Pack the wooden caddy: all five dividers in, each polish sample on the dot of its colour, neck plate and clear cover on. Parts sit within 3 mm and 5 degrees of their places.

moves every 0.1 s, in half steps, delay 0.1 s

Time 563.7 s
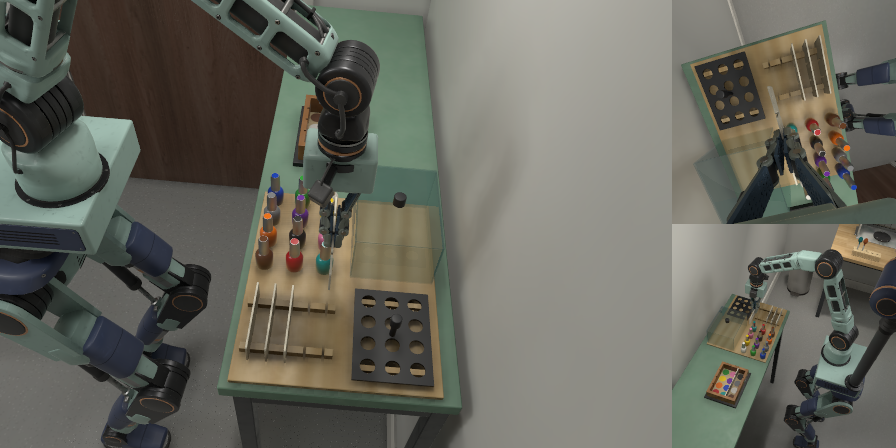C549 R510656389500600499400500506002e433547406

R508500615
R509500610
R509500610
R508500612
R508500615
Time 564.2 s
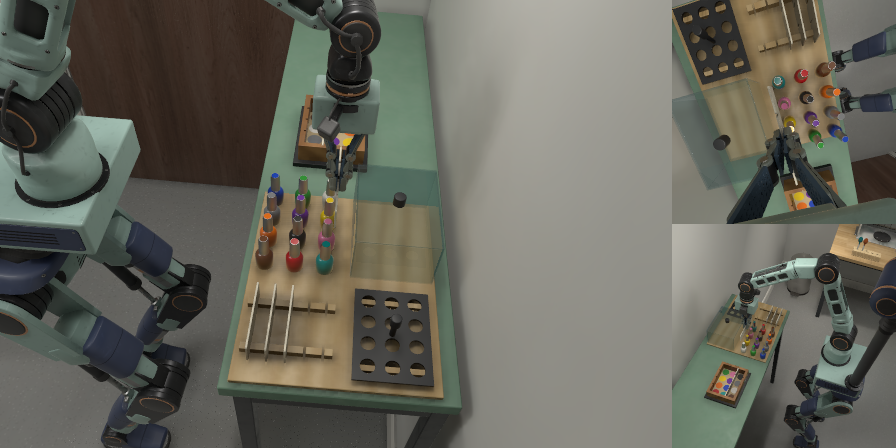C549 R512656419500600499400500506002e434546414

R510500613
R509500610
R506500611
R507500609
R508500612
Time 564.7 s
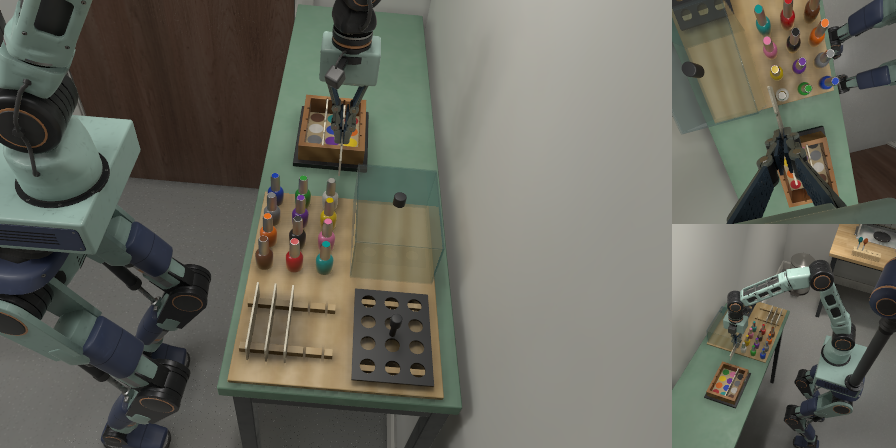C549 R514656450499600499400500506002e439549424

R507504609e529522534
R509516606
R508528596
R505540570
R502542539
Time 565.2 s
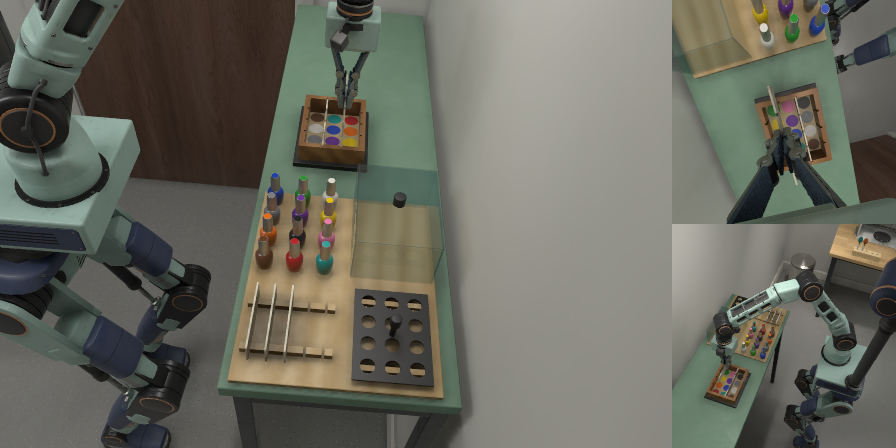C549 R516659479499600499400499506002e448557435

R502532513
R501520503
hold
hold
hold
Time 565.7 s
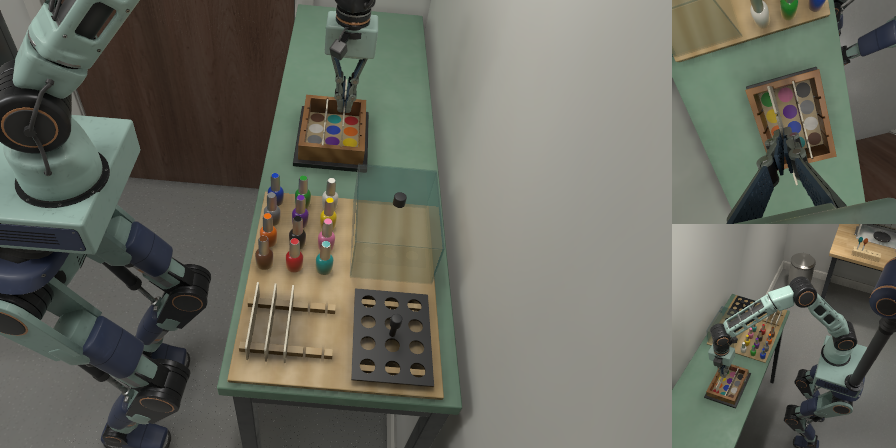C549 R516666484500600500400500506002e451560439

R500500500
hold
R500504500
R500510500
R500514500
R500514500
R500514500
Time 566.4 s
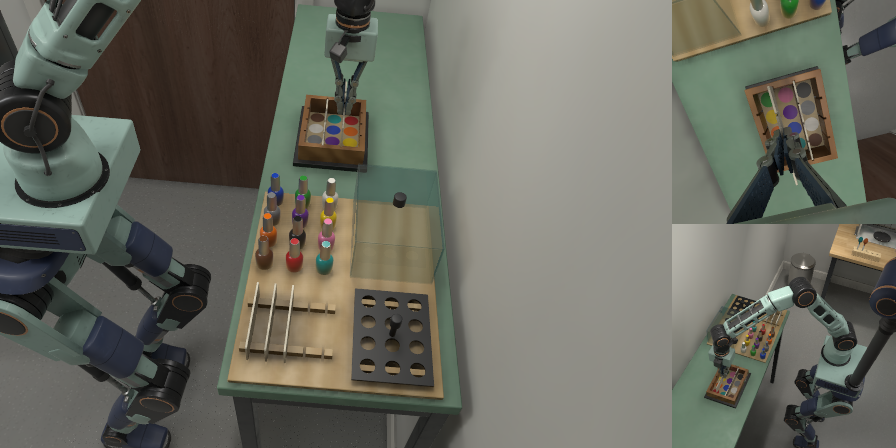C549 R516668484500600500400500506002e451560439

R500514500
R500516500
R500518500
R498522499
R498526499
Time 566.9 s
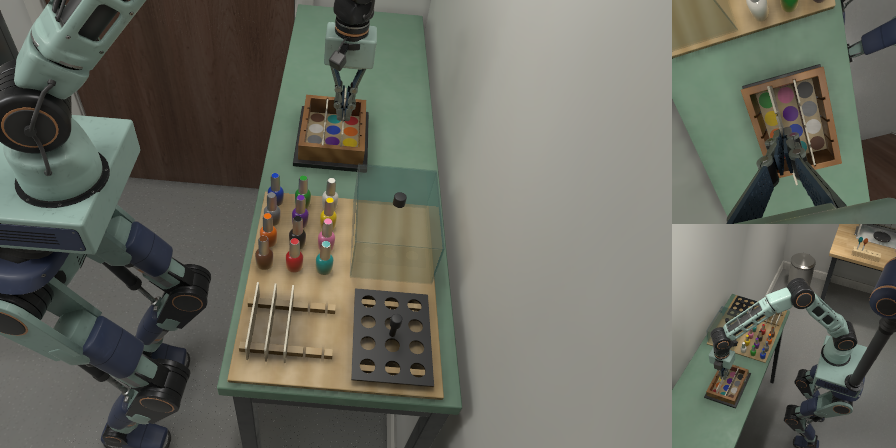C549 R516672484500600500400500506002e453562440

R500528500
R500526500
R500520500
R500514500
R500508500
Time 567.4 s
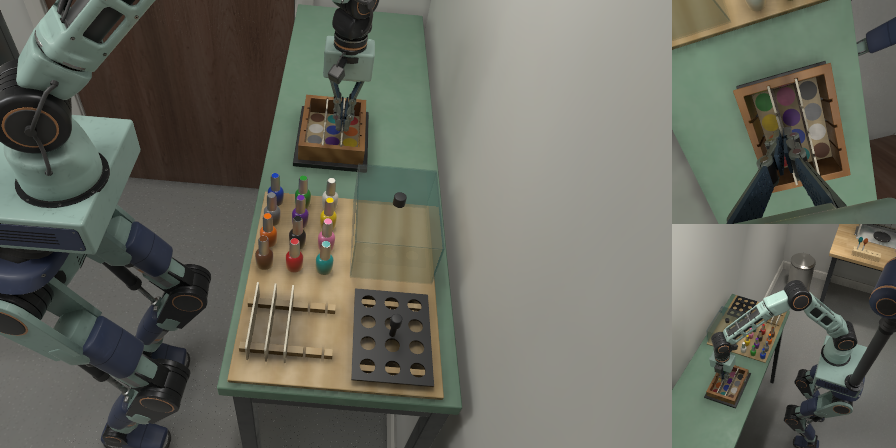C549 R516679484500600499400500506002e455564441

R500506500
hold
hold
R500502500500500500510
hold
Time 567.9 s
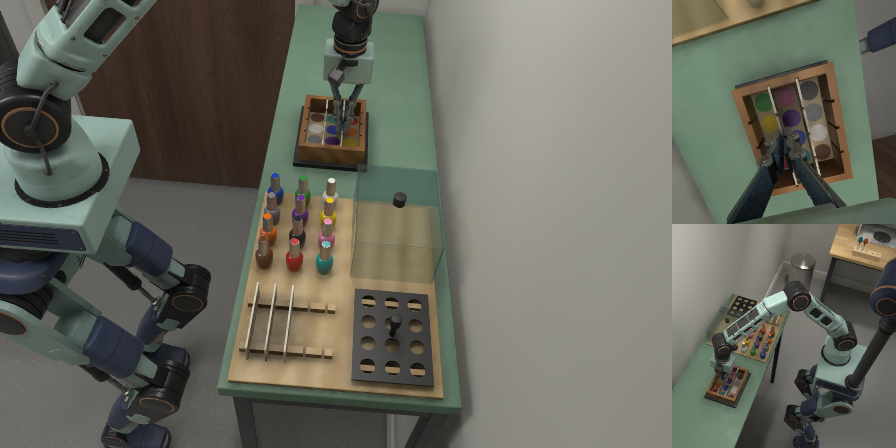C549 R516680484500600500400500506002e455565441

hold
R499502502
R499490502
R500470500
R499446497
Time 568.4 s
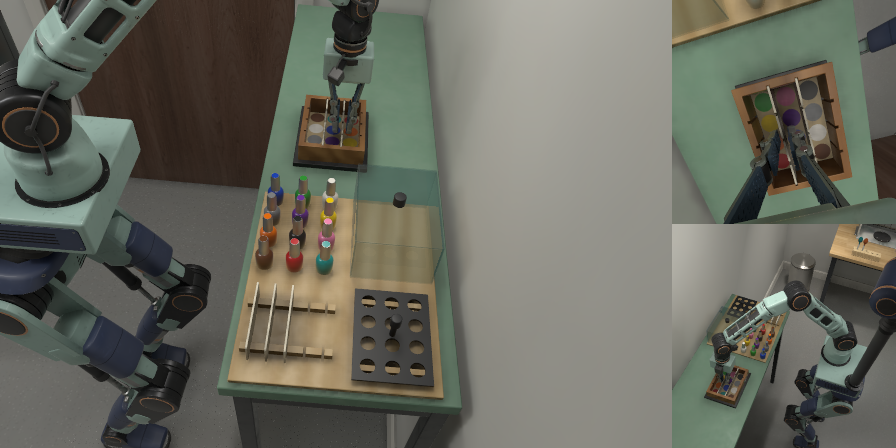C549 R516679484500600500400500506016e455564441

R499428490
R494430466
R486450429e466462452
R481474403
R481490395
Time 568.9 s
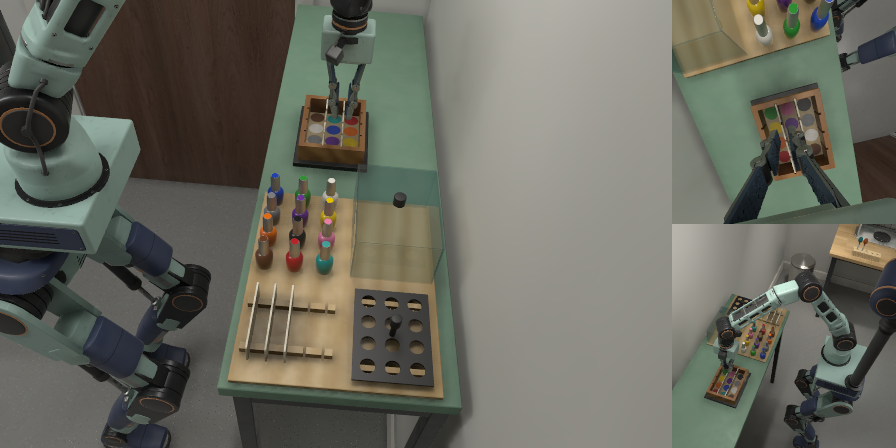C549 R514663473501600500400501506016e447556434

R481498395
R480500393
R478500392
R479500394
R481500395
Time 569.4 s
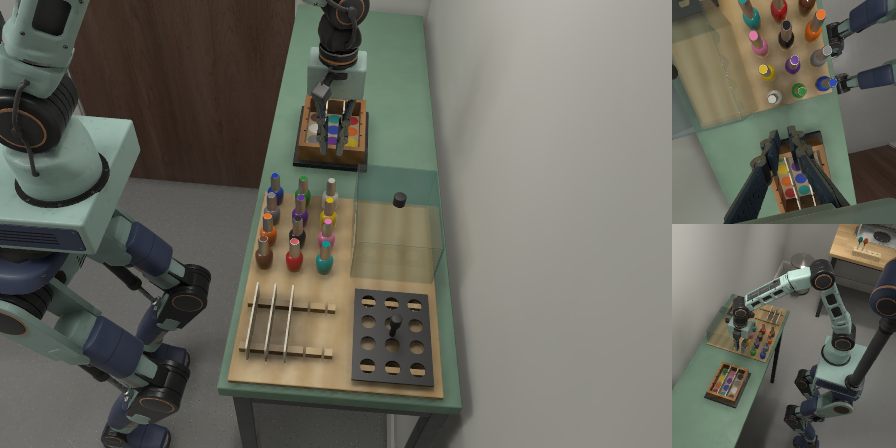C549 R509663444500600500400500506016e438548422

R480500393
R480500393
R479500394
R479500394
R480502393
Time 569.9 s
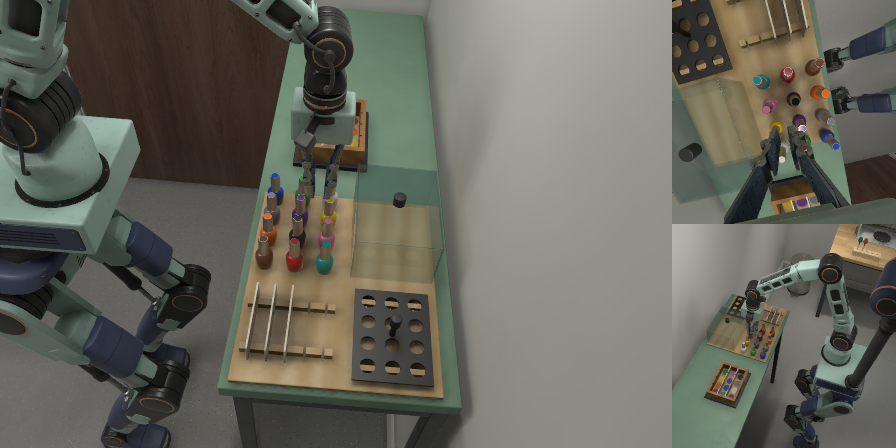C549 R503663415500600500400500506016e430545414

R481504395
R481506395e493502465
R479508394
R478512392
R481516400
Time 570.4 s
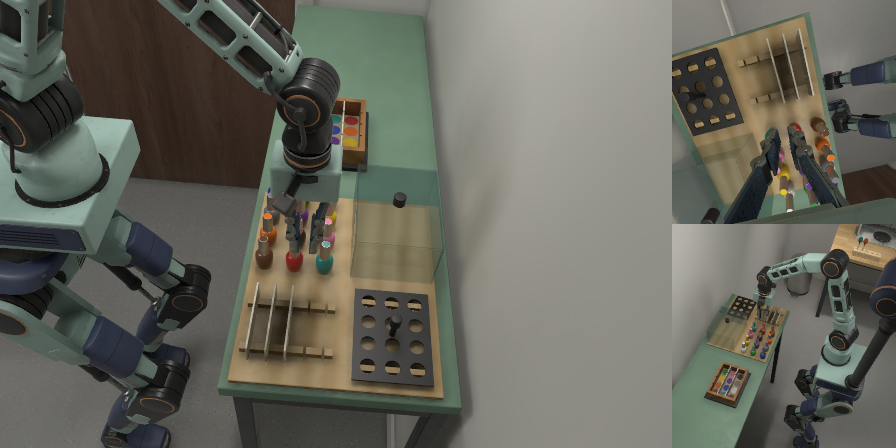C549 R498664386500600501400500506016e428545405

R482522401
R484526414
R488528439
R491526464
R497518486
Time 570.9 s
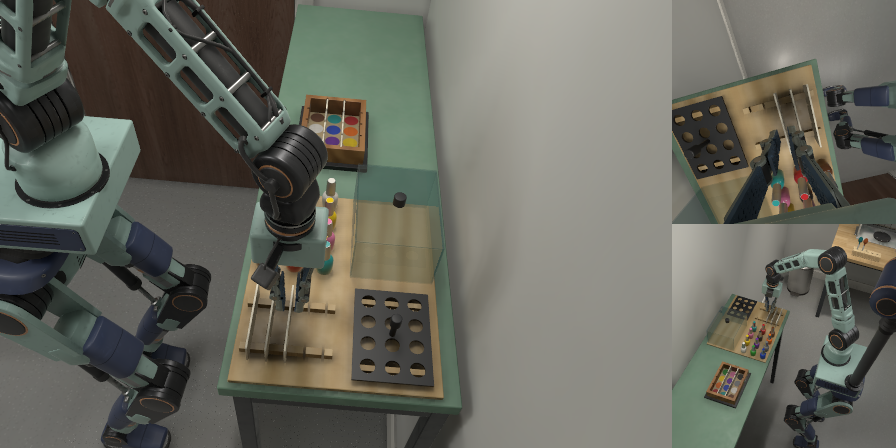C549 R494671364500600501400500506016e431548396

R501510498
hold
hold
hold
R500512500
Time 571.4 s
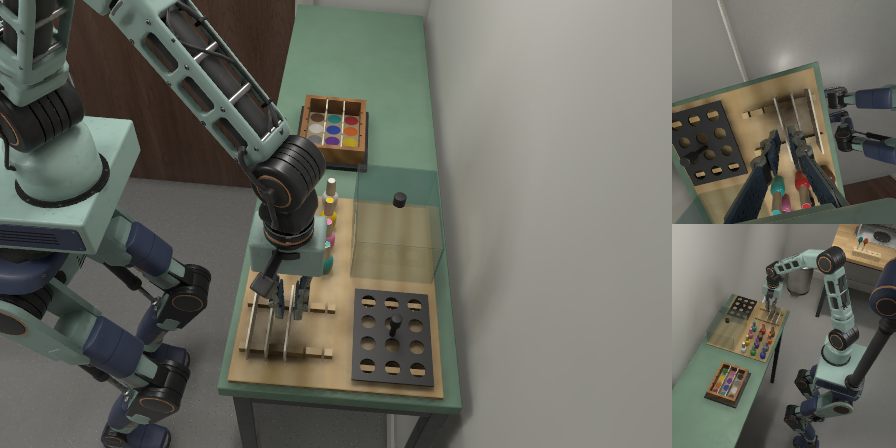C549 R494673364500600500400500506016e432549395

R502526501
R502532501
R500530500
R498524499
R500516500
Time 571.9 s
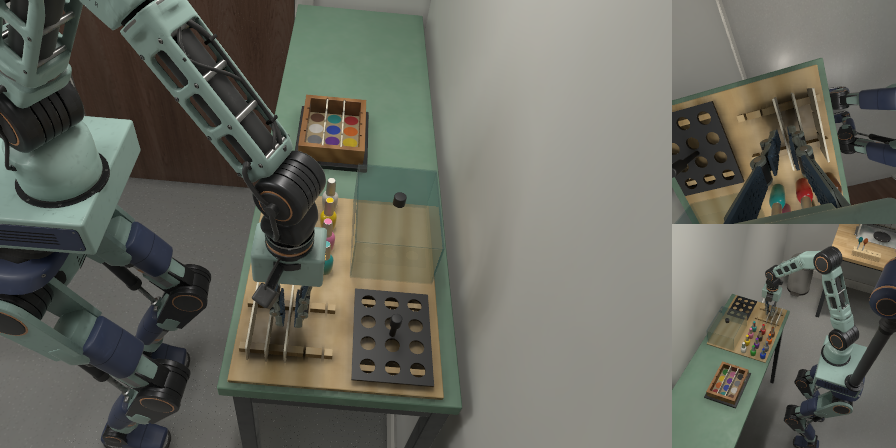C549 R494680364500600500400500506016e435551393

hold
hold
R500500500500500500484
hold
hold
hold
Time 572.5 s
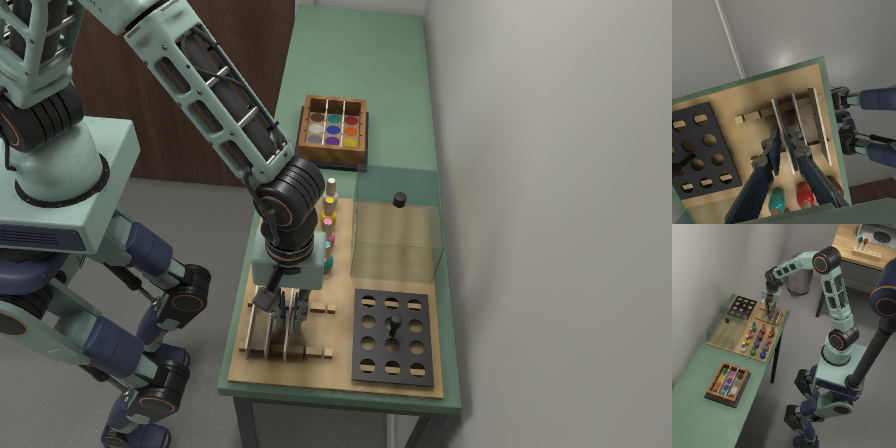C549 R494681364500600500400500506008e436552393

hold
hold
hold
hold
R500482500
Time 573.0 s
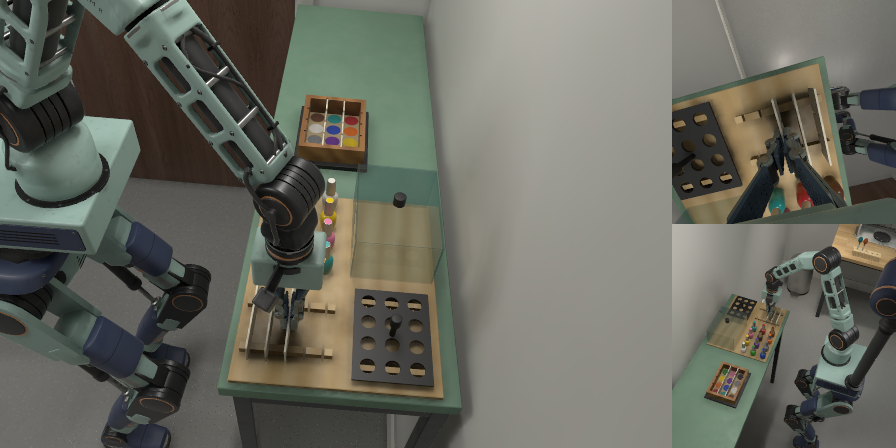C549 R494681364500600500400500506002e436552393

R500460500
R501434503
R501422510500498500500
R505424538500488500500
R510436569500480500500
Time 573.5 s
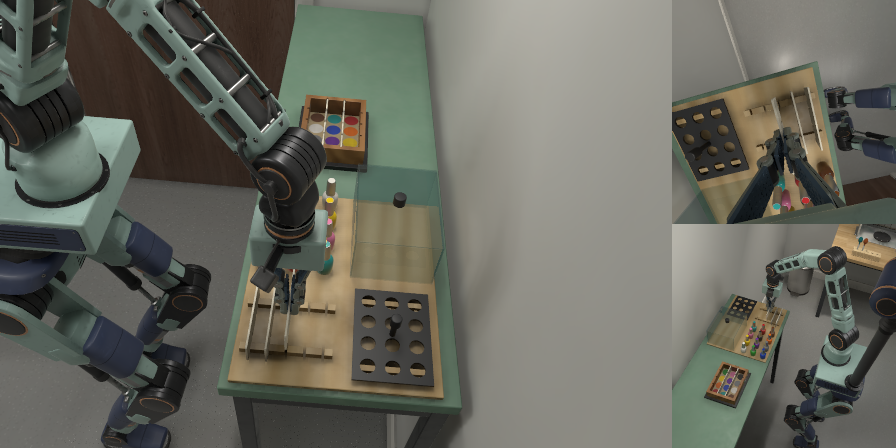C549 R494668365500600500400500505002e430547397

R512462589500472500500
R514482597502466501500
R513496599501464503500
R514498597502464501500
R515500600503464499500
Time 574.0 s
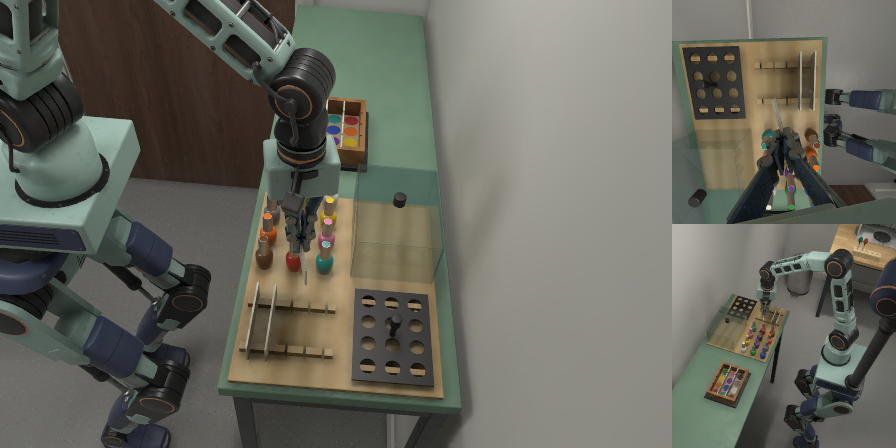C549 R497659387500600499402500478002e424543406

R514500597500464500500e503500511
R515500600500464500500
R514500597502464501500
R514500597503464499500
R513502599501464498500
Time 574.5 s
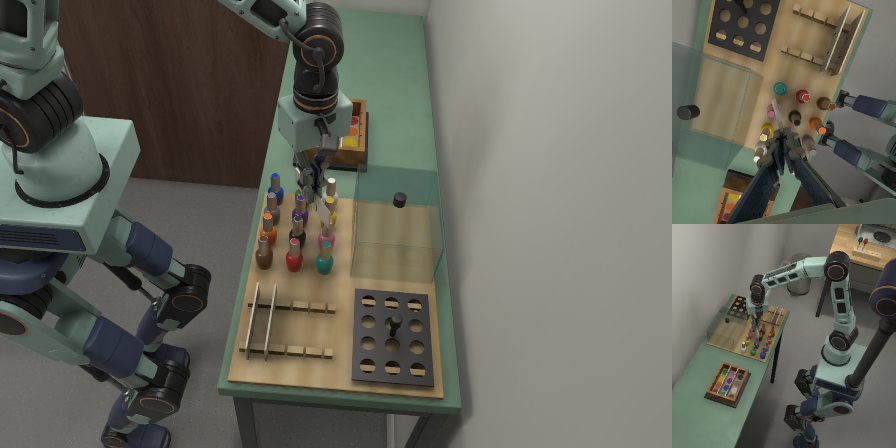C549 R501659414500600499416500446002e426543411

R513500599500464500500
R515500600500464500500
R514500597502464501500
R513500599503464499500
R513500599503464499500
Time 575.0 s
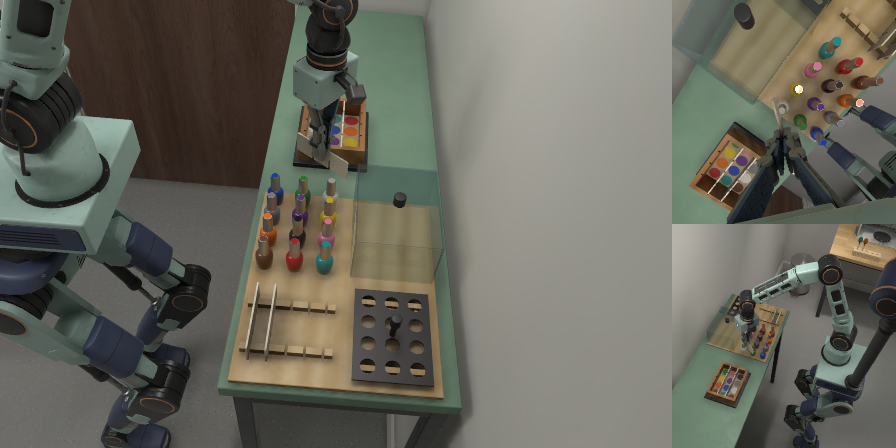C549 R504659441500600499439499421002e433546416

R513500599501464498500
R514500597501464498500
R514500597500464500500
R513500599500464500500
R513502599501464498500e544532531
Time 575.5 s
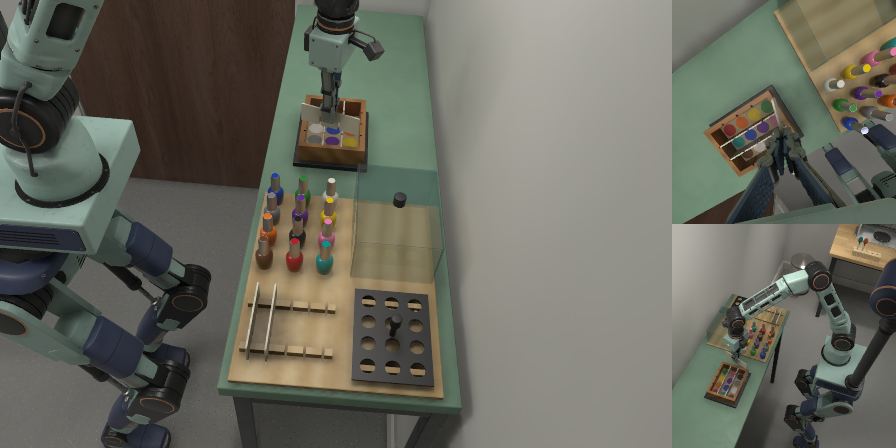C549 R508659468500600500469500405002e443551423

R514508594501470498500
R514518590503478499500
R508528568502486501500
R504532540501494498500
R501524517501498498500
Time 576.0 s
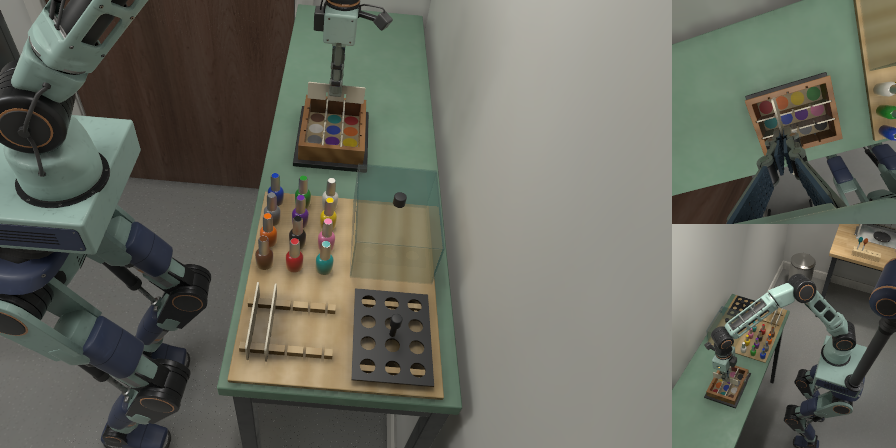C549 R511662492499600499493499400002e454561434

R501516505
hold
hold
hold
R502504501
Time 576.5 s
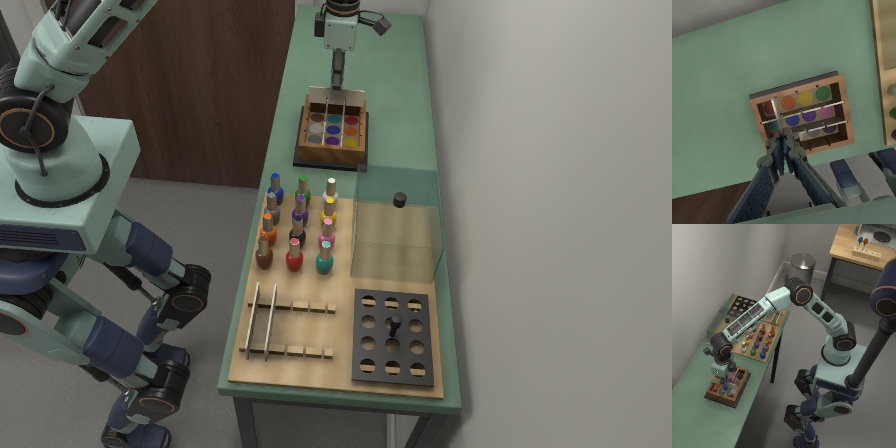C549 R512666494500600500494500400002e455563436

R502508501
R502510501499500502500
R501512498
R501514498
R500514500
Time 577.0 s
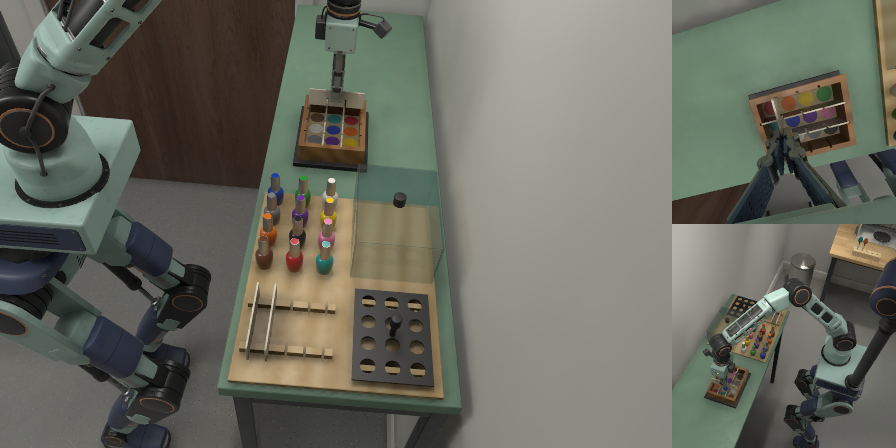C549 R512668494499600499494499400002e456564436

R500514500
R500516500
R500522500
R502532501
R502534501
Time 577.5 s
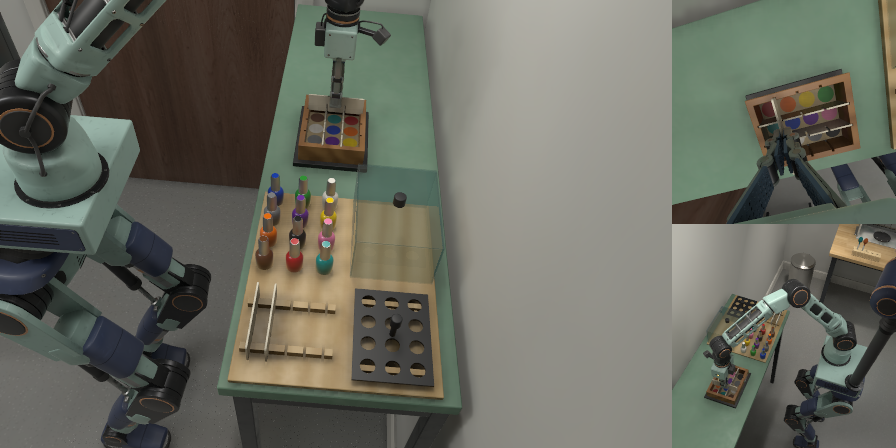C549 R512672494499600499494499400002e458566437

R502526501
R502522501
R502516501
R502506501
R502506501
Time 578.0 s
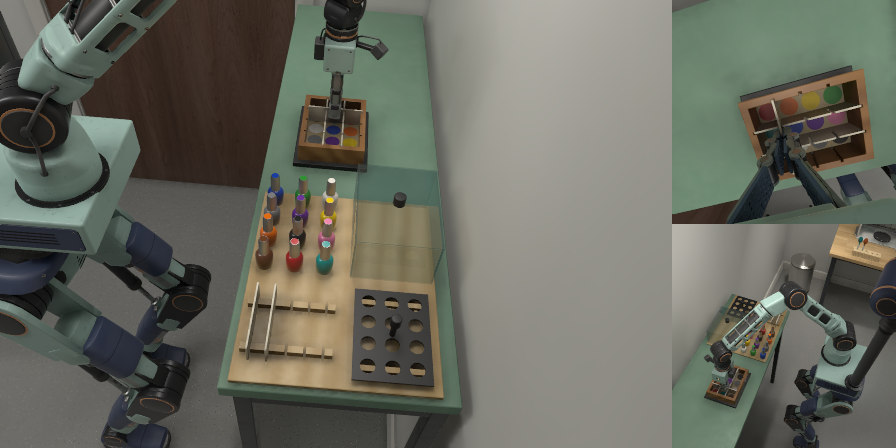C549 R512679494499600500494500400001e460568438

hold
hold
hold
R502500501500500500510
hold
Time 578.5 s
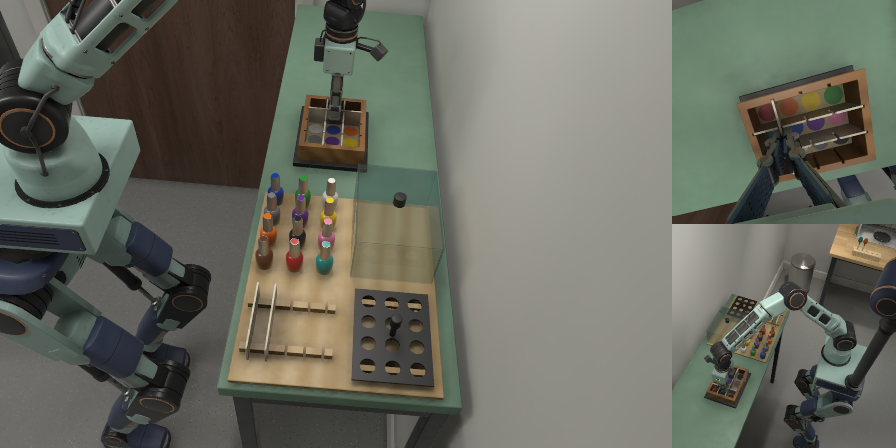C549 R512680494499600499494499400002e460568438

hold
hold
R500490500
R500472500
R499450495
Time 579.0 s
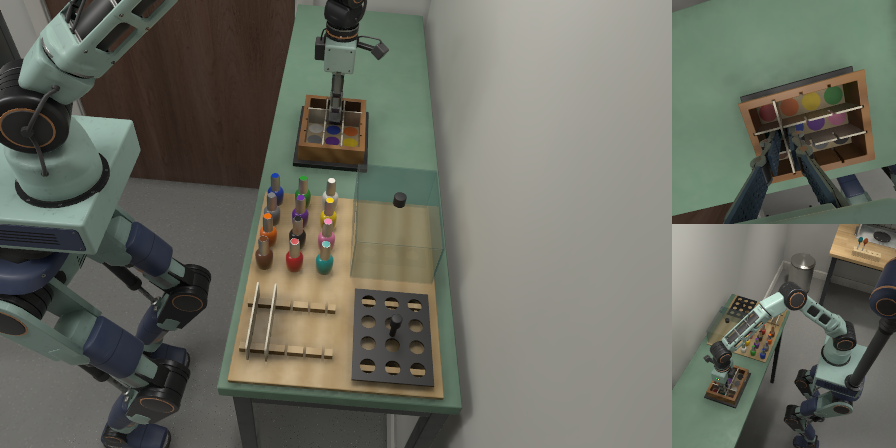C549 R512678495499600499494499400016e460568438

R497430489
R491436464500506500500
R486462429500514500500e466458452
R482484405500522500500e461458444
R481496400500530500500
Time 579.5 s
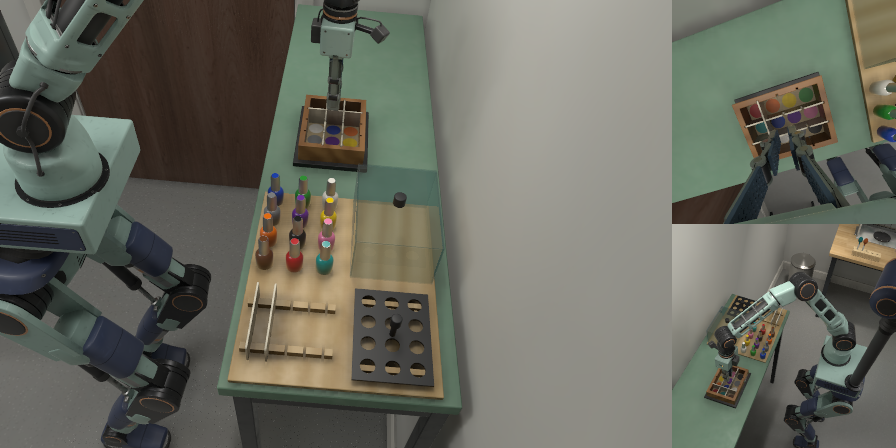C549 R510665483500600500487500401016e452559431

R480500404499536502500
R481500407501538503500
R482500405499536502500
R482500405499536502500
R482500405500536500500
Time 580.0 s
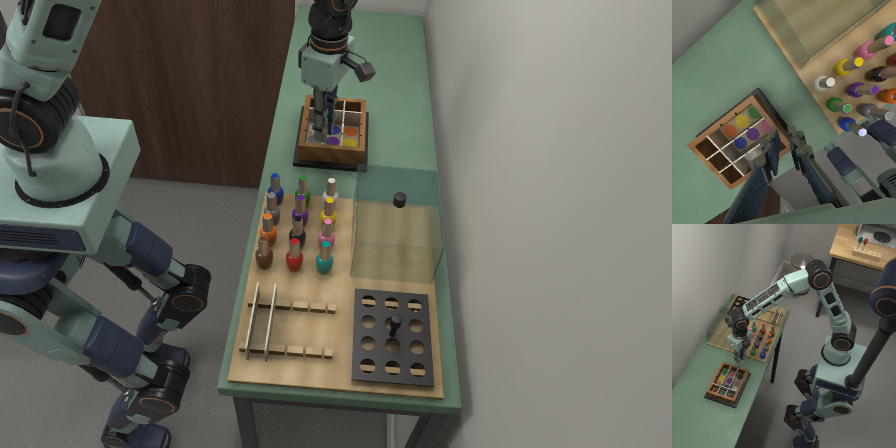C549 R505665457500600500456500410016e441550421

R481500403500536500500
R480498404499536502500
R481500407499536502500
R483500408497536501500
R482500405498536499500
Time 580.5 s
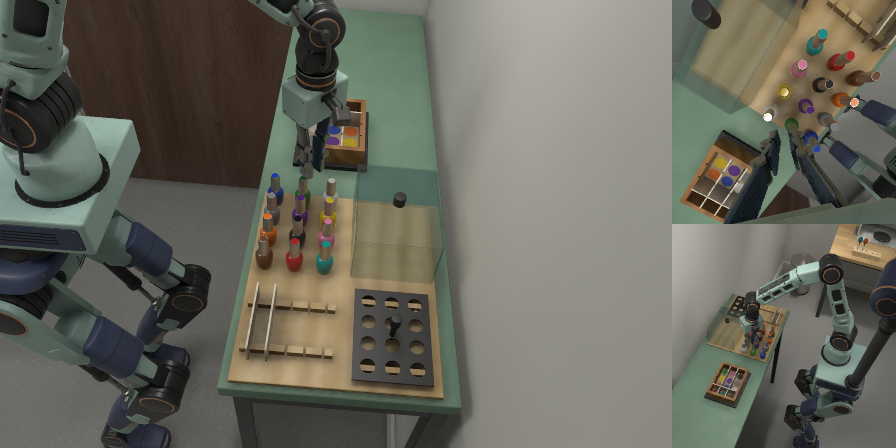C549 R500665432500600501428500431016e431545414

R482500405500536500500
R480500404499536502500
R482500405499536502500
R481502407500536500500
R480502404498536499500
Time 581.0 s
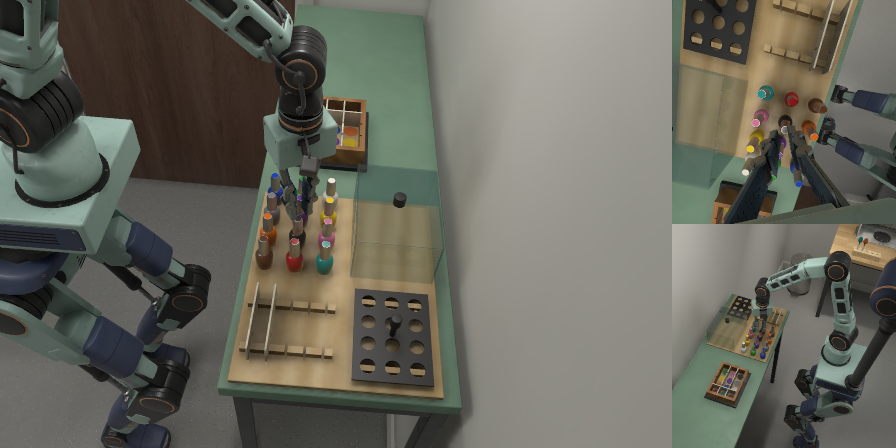C549 R495665406500600501409500460016e425543410

R481500407497536501500e491500476
R482502410499536502500
R481506407500536500500
R481512407500532500500
R482518405497528501500
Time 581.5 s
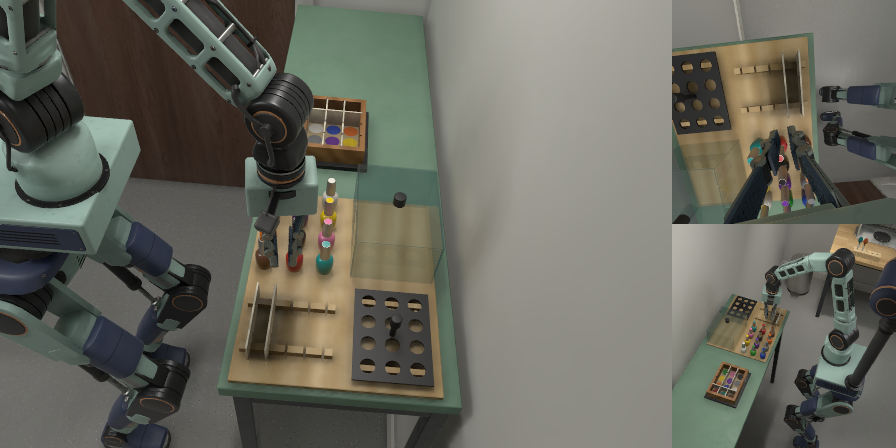C549 R490666380500600501400500493016e423543404

R485524419497520501500
R488526442498512499500
R492524467
R497516489
R501510498
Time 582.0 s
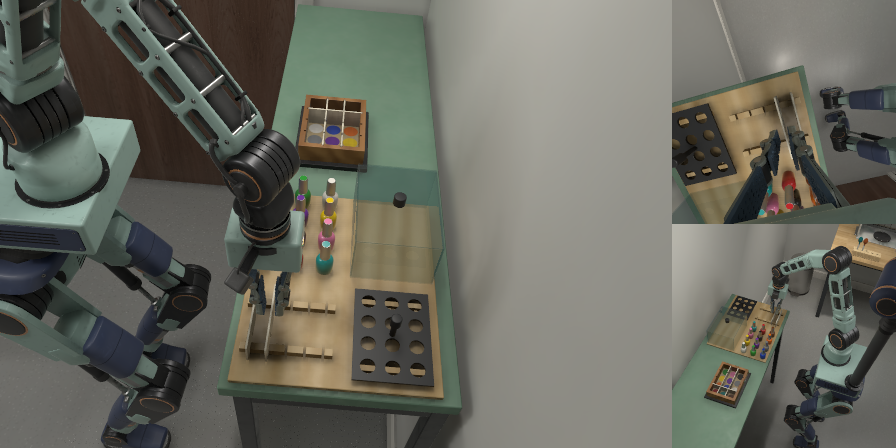C549 R487672364500600501400500506016e427546397

hold
hold
hold
R500512500
R500526500
R500532500
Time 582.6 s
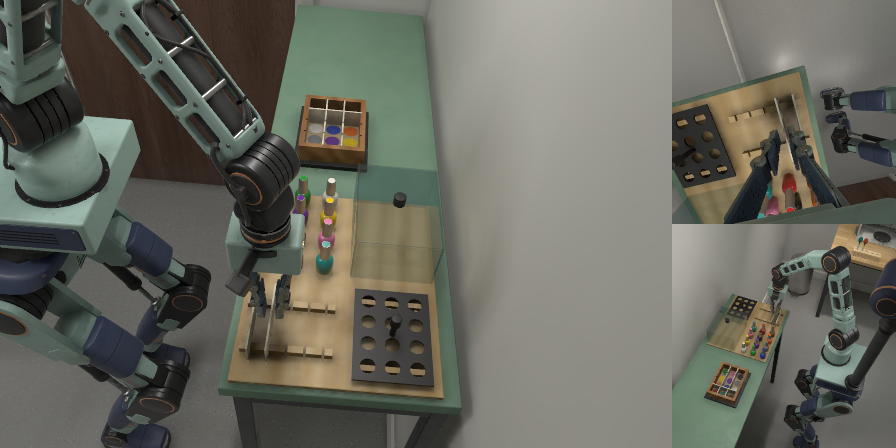C549 R487674364501600500400501506016e428547396

R500530500
R500524500
R500516500
R500506500500500500500
hold
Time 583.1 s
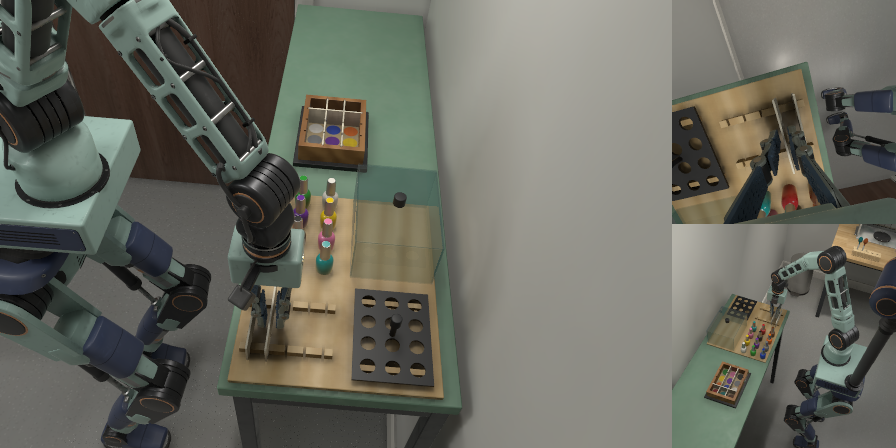C549 R487681364500600500400500506016e432549394

R500500500500500500484
hold
hold
hold
hold
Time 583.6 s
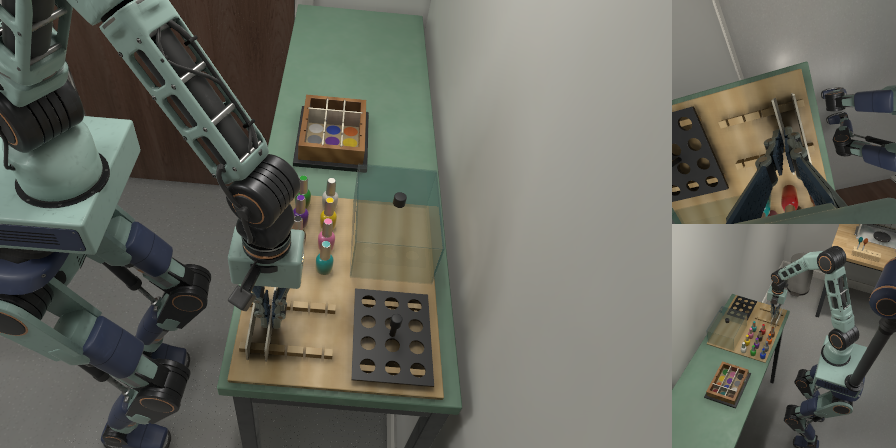C549 R487681364500600500400500506002e432549394

hold
R500480500
R501458503
R503434511500498500500
R505422524502496501500
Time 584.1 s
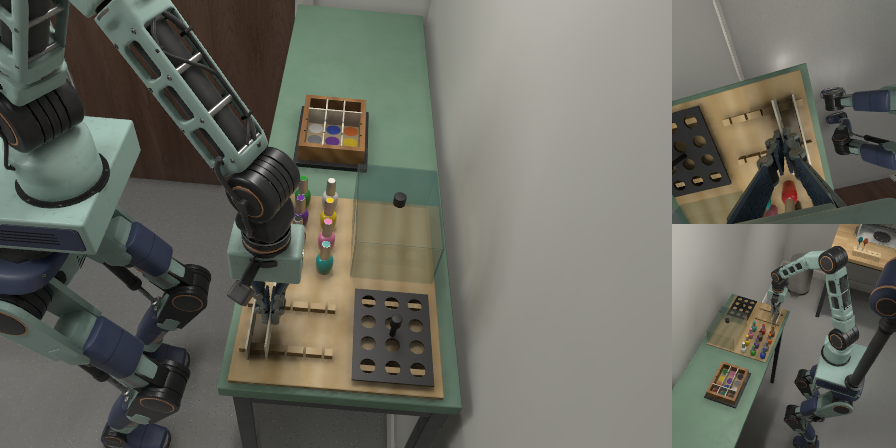C549 R487677364501600500400501506002e429548395

R510430553501486503500
R516448582499474502500
R521468594500466500500
R521480594502464501500
R519490593502462501500
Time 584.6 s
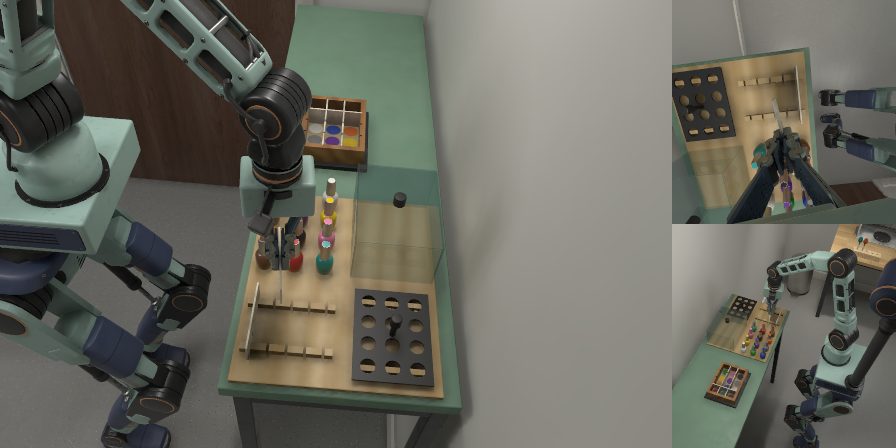C549 R490660380500600499401500488002e421542405

R521494594502462501500
R520496596501462498500
R521500597501462498500
R519500593502462501500
R521500594502462501500
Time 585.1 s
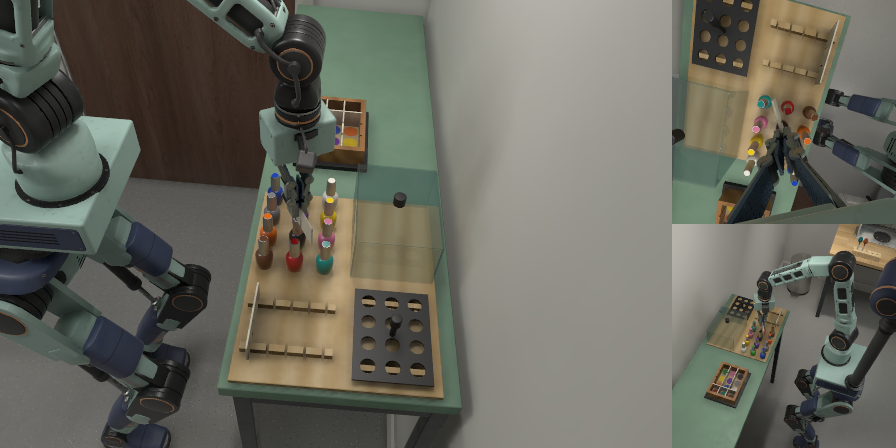C549 R495659406500600499411500454001e421542411

R521500594503462499500e520506505
R520500596501462498500e525508505
R520500591500464500500
R521500594500462500500
R519500593503462499500
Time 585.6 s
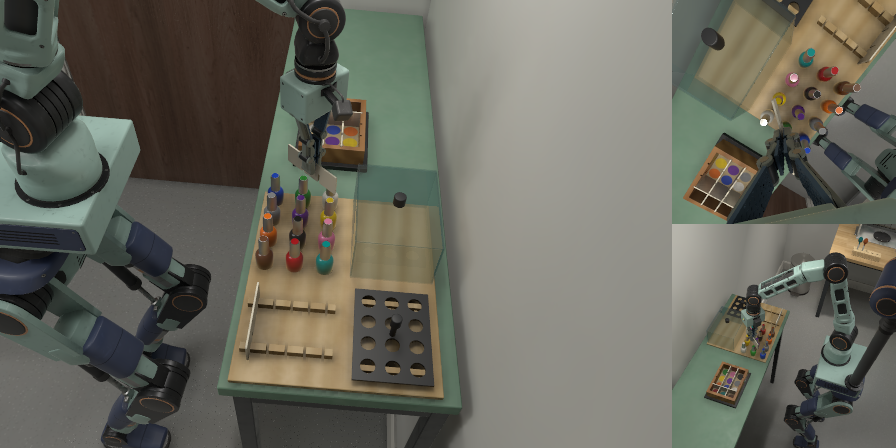C549 R501659432500600499434499425001e428544414

R518500595503462499500
R520500596501462498500
R521500594500462500500
R521500594500462500500
R520502596501462498500
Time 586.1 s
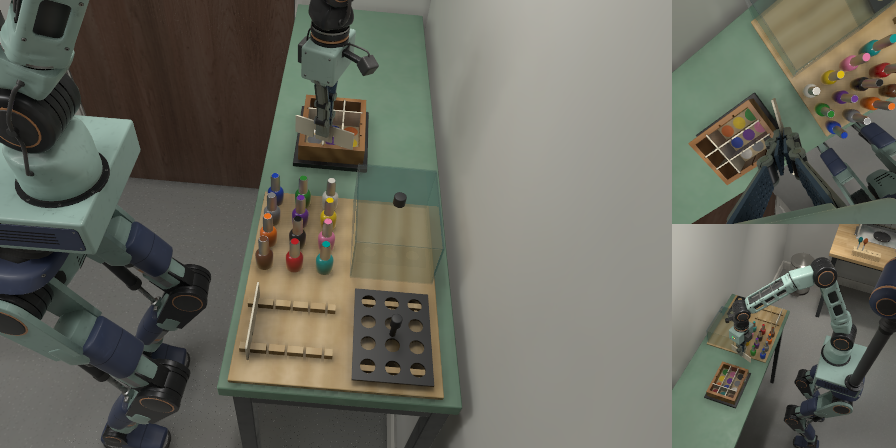C549 R506659457500600500465499406001e438548419

R520508596501466498500
R518516595503470499500
R515528572503480499500
R510532546501490498500e531528518
R506526522
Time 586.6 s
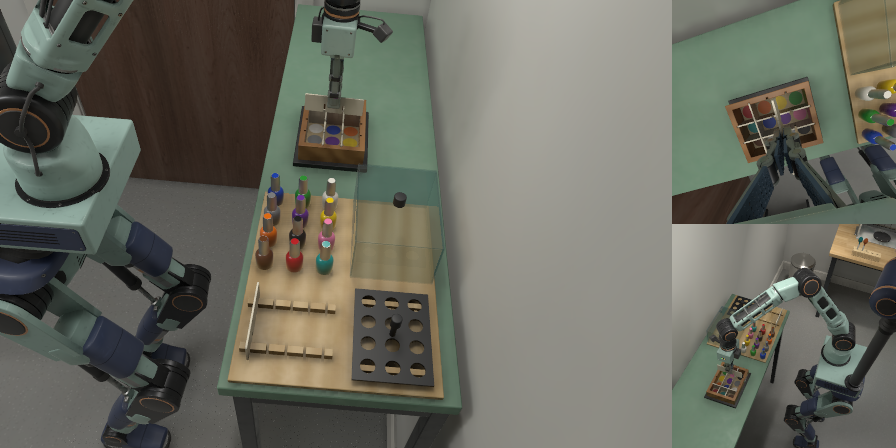C549 R510662482499600500493500400001e450557429

R501516505
R500506500
hold
hold
R500504500
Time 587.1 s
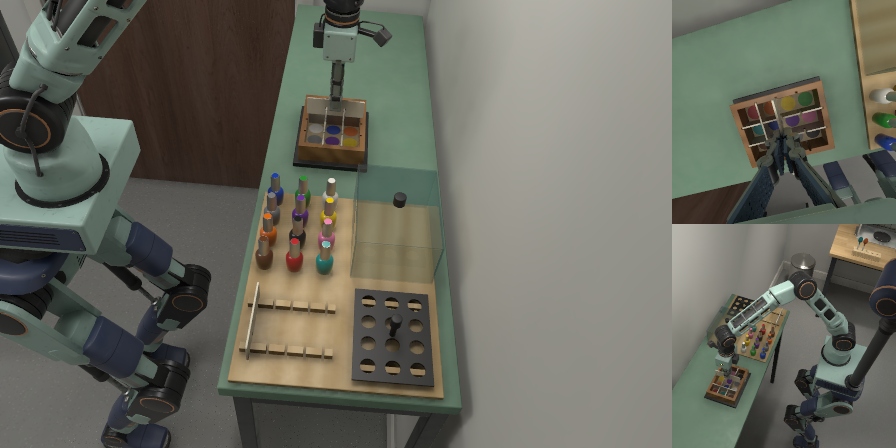C549 R511666485500600500495500400001e453560430

R499508502499502502500
R499512502
R500514500
R500514500
R500514500
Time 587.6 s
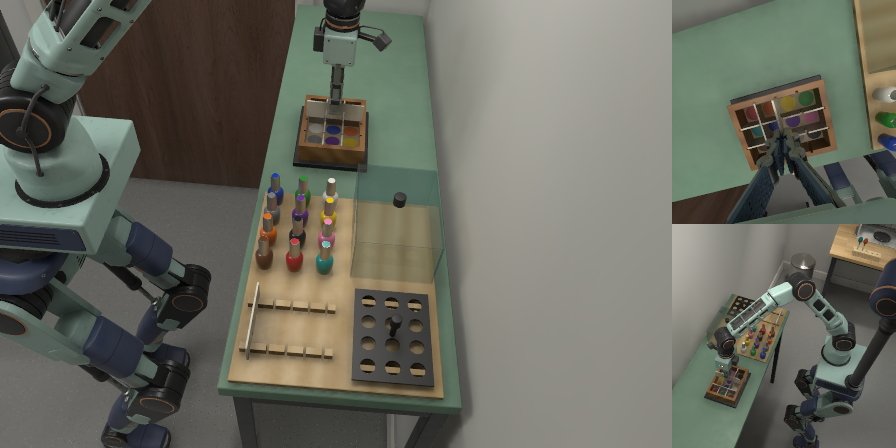C549 R511669485499600500494500400002e454561431

R500516500
R500516500
R500522500
R499528502
R499530502
